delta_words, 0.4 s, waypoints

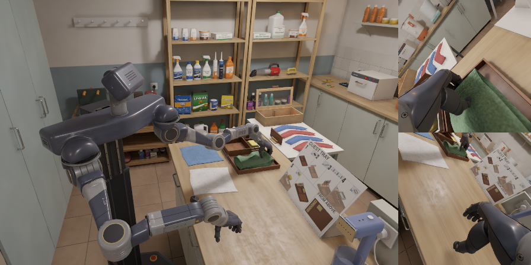R 108 813 742, 0 100 0, 70 0 71, 68, tips 15 5 124, 21 88 125, 4 88 125, -13 88 122, -27 87 110. L 429 889 1442, -4 100 9, -98 -3 -18, 21, tips 16 -33 122, 20 -68 126, 4 -70 125, -12 -68 122, -29 -92 107. Base. Camera 927, 0 45 90, 100 -1 0

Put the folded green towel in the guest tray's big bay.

R left 1 near 1 close 1t500500500i500500500m500500500r500500500l499503499 L left 1 up 11 tipright 1 open 36t499525502i501490500m501492501r500490500l501511502 B500500500
